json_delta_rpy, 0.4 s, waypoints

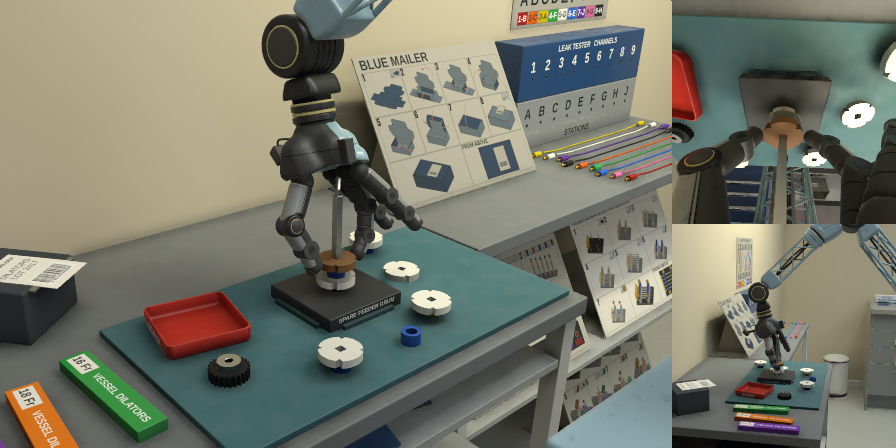R 640 37 85, -28 1 -96, -1 -100 -1, 55, tips 0 -40 176, 30 124 157, 0 37 178, -30 125 157. Camera -60 639 505, 70 -60 -38, -65 -76 2

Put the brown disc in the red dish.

{"arm": {"position": {"x": 0.0, "y": 0.0, "z": 10.0}, "rotation": {"roll": 0.0, "pitch": -0.1, "yaw": 0.0}, "grip": 0.22, "thumb": {"thumb_x": 0.0, "thumb_y": 12.9, "thumb_z": -2.5}, "index": {"index_x": 0.0, "index_y": -7.0, "index_z": 6.0}, "middle": {"middle_x": 0.0, "middle_y": -19.3, "middle_z": -4.5}, "ring": {"ring_x": 0.0, "ring_y": -7.1, "ring_z": 6.1}}}
